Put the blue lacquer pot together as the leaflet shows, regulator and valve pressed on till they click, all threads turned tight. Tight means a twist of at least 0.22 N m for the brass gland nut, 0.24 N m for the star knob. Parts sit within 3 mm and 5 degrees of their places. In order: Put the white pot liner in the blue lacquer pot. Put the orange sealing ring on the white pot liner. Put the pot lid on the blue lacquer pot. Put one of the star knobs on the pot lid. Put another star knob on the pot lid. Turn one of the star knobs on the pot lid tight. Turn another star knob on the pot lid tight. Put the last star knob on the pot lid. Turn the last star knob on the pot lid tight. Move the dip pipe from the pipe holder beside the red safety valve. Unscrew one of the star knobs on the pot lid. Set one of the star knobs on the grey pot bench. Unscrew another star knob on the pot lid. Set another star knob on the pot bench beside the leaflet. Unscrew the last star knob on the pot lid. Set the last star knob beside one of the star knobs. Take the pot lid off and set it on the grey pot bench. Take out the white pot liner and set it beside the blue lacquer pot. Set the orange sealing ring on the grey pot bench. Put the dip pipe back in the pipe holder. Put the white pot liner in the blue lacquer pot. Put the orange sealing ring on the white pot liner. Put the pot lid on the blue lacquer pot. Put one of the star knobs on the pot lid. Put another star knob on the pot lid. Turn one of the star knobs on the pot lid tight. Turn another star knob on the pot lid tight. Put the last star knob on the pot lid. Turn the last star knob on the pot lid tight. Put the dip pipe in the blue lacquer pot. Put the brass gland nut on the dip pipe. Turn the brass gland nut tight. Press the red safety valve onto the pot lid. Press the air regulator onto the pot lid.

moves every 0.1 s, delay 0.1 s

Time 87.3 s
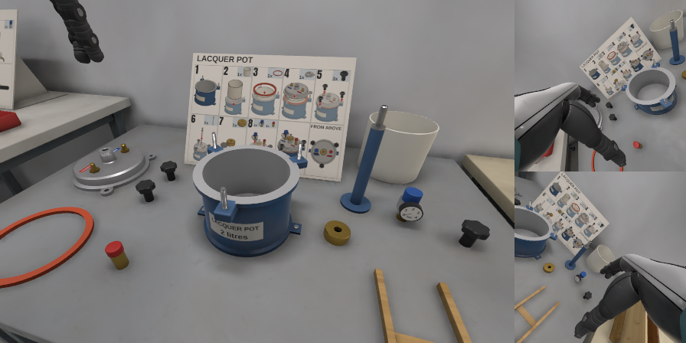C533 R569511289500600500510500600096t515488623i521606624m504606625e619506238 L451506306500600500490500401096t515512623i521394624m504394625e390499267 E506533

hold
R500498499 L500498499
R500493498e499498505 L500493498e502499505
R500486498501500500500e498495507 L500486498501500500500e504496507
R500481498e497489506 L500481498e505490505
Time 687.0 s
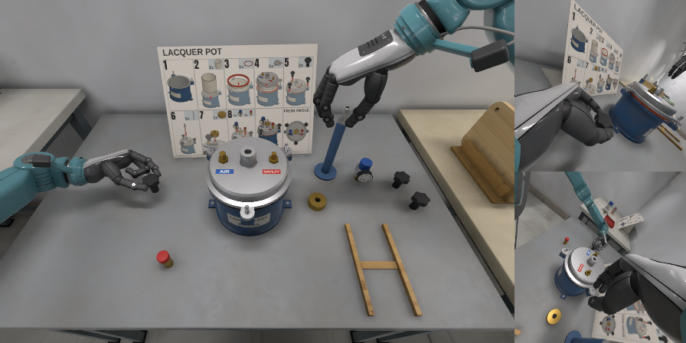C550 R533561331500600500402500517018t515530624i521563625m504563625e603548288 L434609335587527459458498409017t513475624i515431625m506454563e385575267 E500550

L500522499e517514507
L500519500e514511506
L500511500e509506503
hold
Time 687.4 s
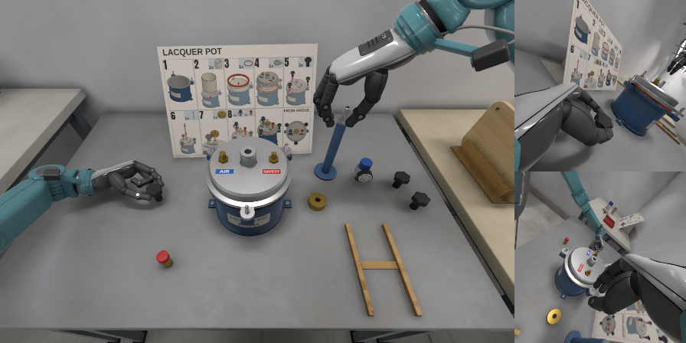C550 R533561331500600500402500517018t515530624i521563625m504563625e602548288 L434617334587526457456499410017t513475624i515431625m506454563e391580269 E500550

hold
hold
hold
Lt503483495
hold
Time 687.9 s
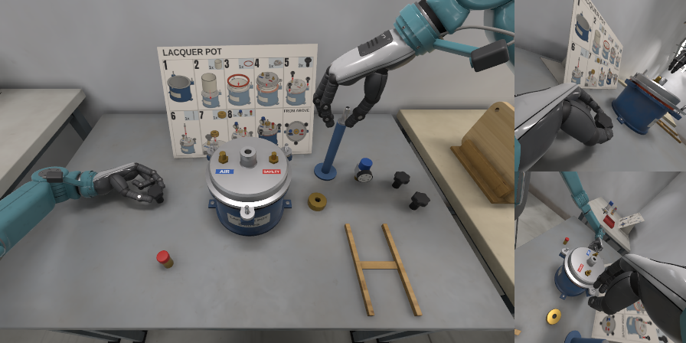C550 R533561331500600500402500517018t515530624i521563625m504563625e602548288 L434618334586526457456498410017t513475624i515431625m506454563e391580269 E500550

hold
L500501500
L500503500
L500504500
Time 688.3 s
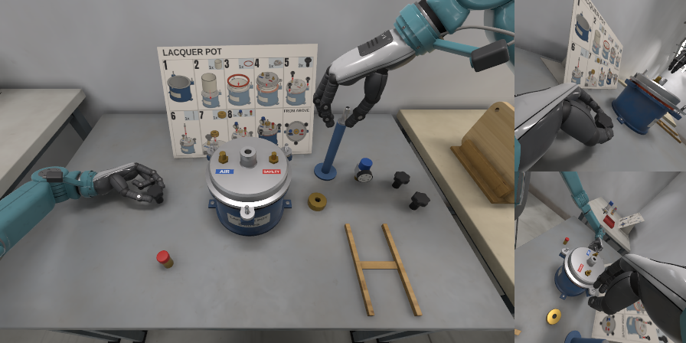C550 R533561331500600500402500517018t515530624i521563625m504563625e602548288 L434618334587526457456498410017t514475624i515431625m506454563e392580269 E500550

L500504500
L500503500
hold
hold
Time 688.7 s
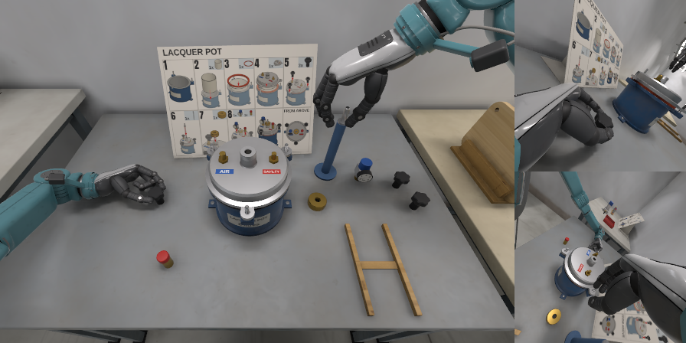C550 R533561331500600500402500517018t515530624i521563625m504563625e602548288 L434619334586526457456499410017t515475624i515431625m506454563e393581270 E500550

Lt500491498i501509498
Lt499500500i500501500
Lt500501500i500499500
Lt500501500i500498500
Lt500501500i500498500
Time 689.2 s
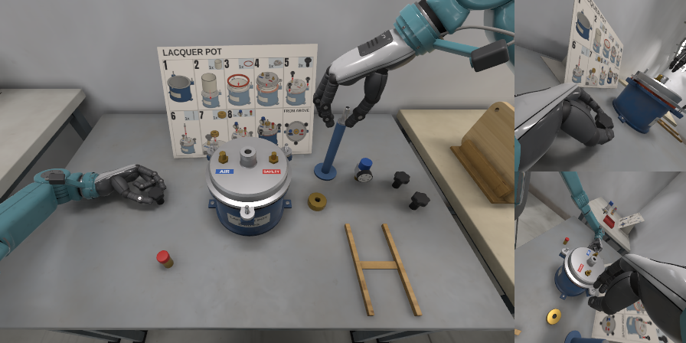C550 R533561331500600500402500517018t515530624i521563625m504563625e602548288 L434619334586526457456499410020t515477624i515429625m506454563e393581270 E500550

Lt500502500i500497500
Lt500510500i500492500m500501504
Lm500502507
Lt500507500i500494500m500502507
